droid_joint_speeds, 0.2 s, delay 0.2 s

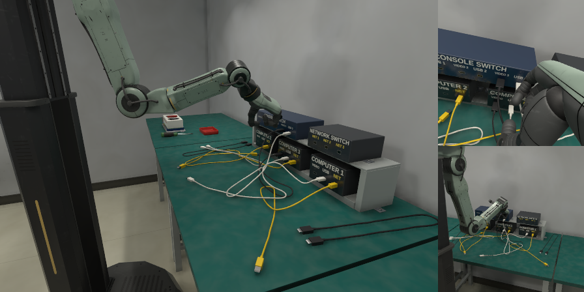R joints 3 9 101 24 -73 3, 629 93 991, -2 40 -91, 100 5 0, 15, tips 22 32 128, 23 81 131, 8 52 89, -13 48 80. Torso joints 794. Base. Camera 392 -838 1211, 6 95 -30, 100 -7 -2

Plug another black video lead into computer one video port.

[0.18, 0.47, -0.73, 0.51, -0.71, -1.42, 0.86, 0.000, 0.000, 0.000, 0.000, 0.000, 0.000, 0.000, 0.000, 0.000, 0.000, 0.000, 0.000, 0.000, 0.000, 0.000, 0.00]
